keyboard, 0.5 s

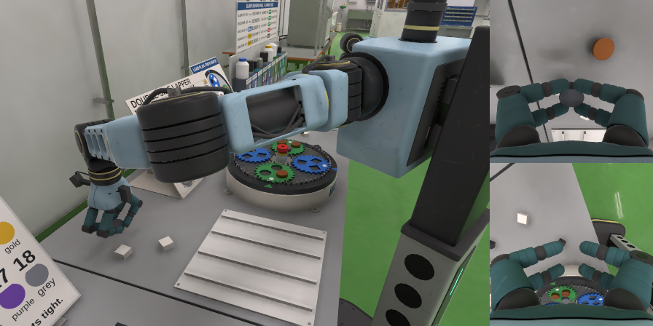R 357 348 1103, 0 100 0, 73 0 -68, 19, tips 19 -17 109, 19 18 109, -19 17 109, -19 -17 109. L -268 462 539, -1 100 0, 33 0 94, 4, tips 19 10 107, 19 -10 107, -19 -11 107, -19 11 107. Base. Camera 503, 1 47 88, 100 -3 0

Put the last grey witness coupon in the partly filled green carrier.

L> d86 r21 w63 e19 x4
